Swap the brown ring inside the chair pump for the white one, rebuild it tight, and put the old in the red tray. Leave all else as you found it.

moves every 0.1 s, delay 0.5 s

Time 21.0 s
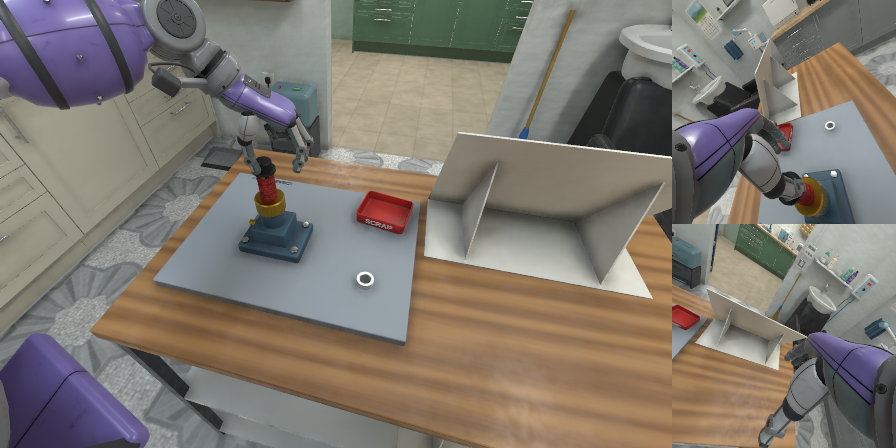C545 R587536277500600500552500585096t515488623i521606624m504606625r487607622e615530209 L476577360500600500401500490051t521488625i524423625m506422625r490460566e401529308 E531545

L502501504t494508501
L501501504t496511501
L500501505t497513502e504496502
L499501505t498514502e503496501
L498501506t498515501
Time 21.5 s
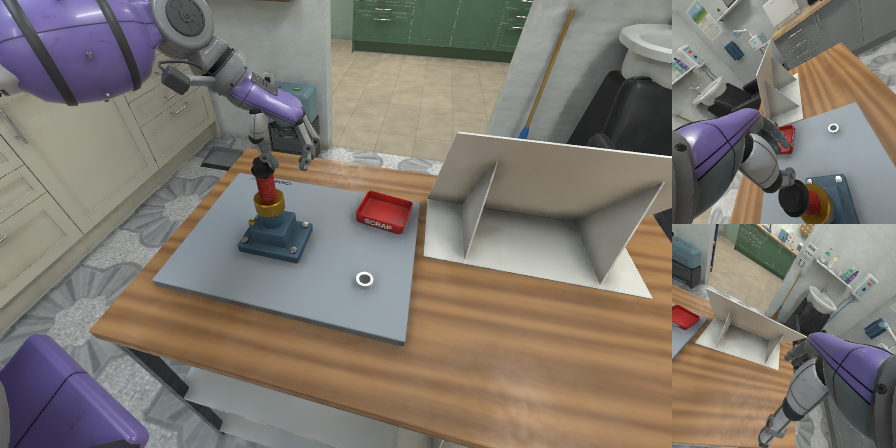C545 R587536277500600500552500585096t515488623i521606624m504606625r487607622e615530209 L479576361500600500401500490032t515469622i524423625m506422625r490460566e403528309 E531545

L497502505t498516501
L496502505t498517501
L495502505t498518501
L494502504t498520501
L493502503t498521500
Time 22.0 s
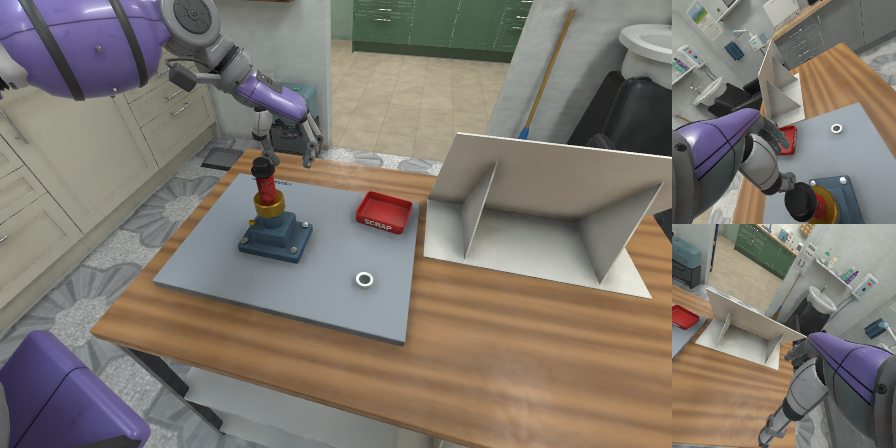C545 R587536277500600500552500585096t515488623i521606624m504606625r487607622e615530209 L480576363500600500401500490037t513475623i524423625m506422625r490460566e404526311 E531545

L492502503t499522500
L491502502t502522500
L491502500t505520500
L493502498t508513500
L495501498t510506501
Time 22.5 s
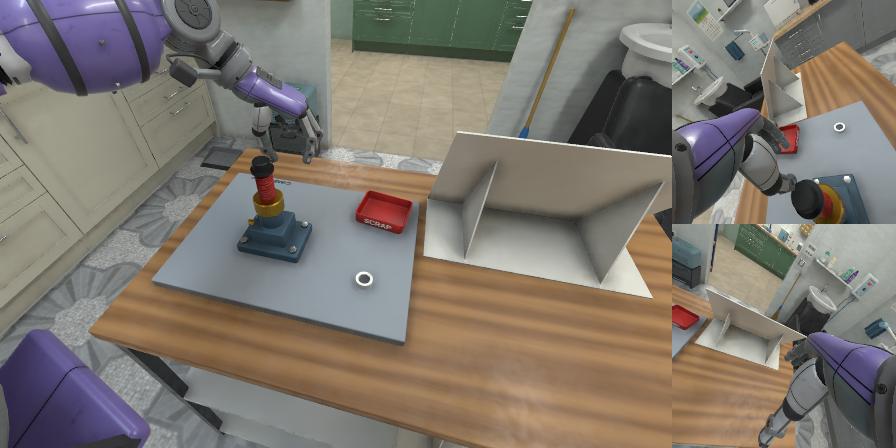C545 R587536277500600500552500585096t515488623i521606624m504606625r487607622e615530209 L480575365500600500401500490039t513477624i524423625m506422625r490460566e405526311 E531545

L496500499t508498501
L496500499t507493501
L496500498t505490501
L497500497t504488500
L497499496t504488500
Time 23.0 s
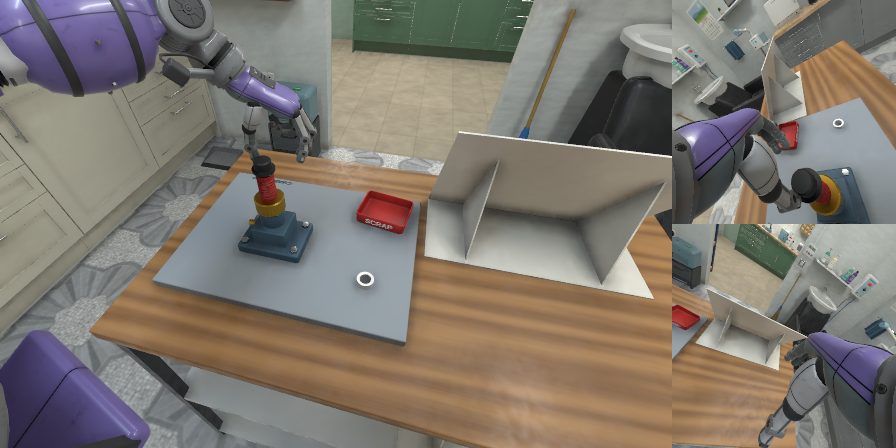C545 R587536277500600500552500585096t515488623i521606624m504606625r487607622e615530209 L477576366500600500401500490062t512500623i524423625m506422625r490460566e405526311 E531545

L498499496t504487500
L499499495t504487500
L499499494t505487500
L492499493t506487499
L486499492t507487499
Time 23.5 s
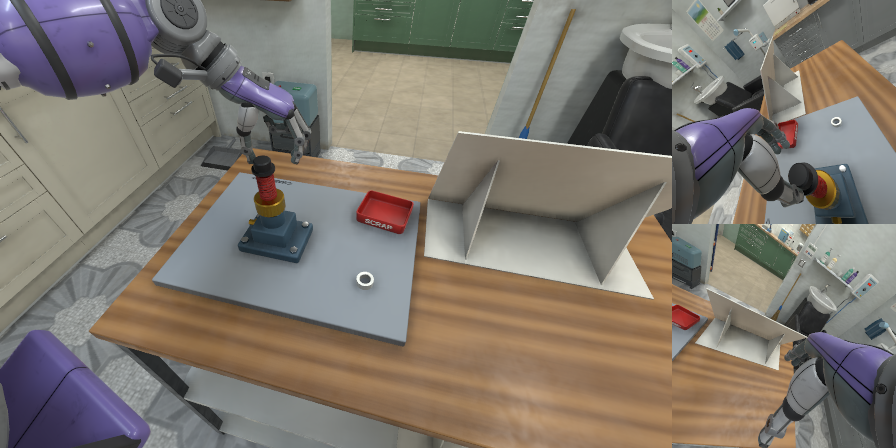C545 R587536277500600500552500585096t515488623i521606624m504606625r487607622e615530209 L475576365500600500400500490056t515494624i524423625m506422625r490460566e404527310 E531545

L489499494t507489499
L495500497
Lt498504500
Lt496506500
Lt496500500i500503500m500502500
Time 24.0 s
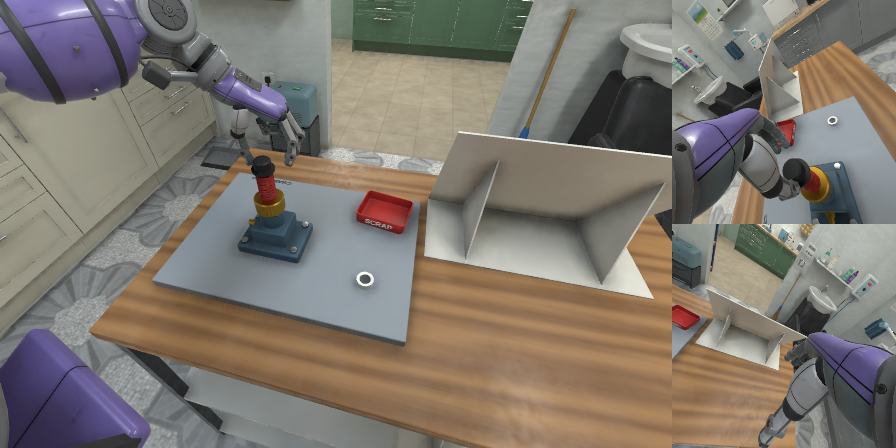C545 R587536277500600500552500585096t515488623i521606624m504606625r487607622e615530208 L471576363500600500400500490046t515484624i524423625m506422625r490460566e401528308 E531545

L500499500i500505500m500505500
L500499501500499500500t499497501i500505500
Lt499497501i500505500m501505500
L500500500500499500500i500505500m501505500
Lt500496500i500505500m500505500
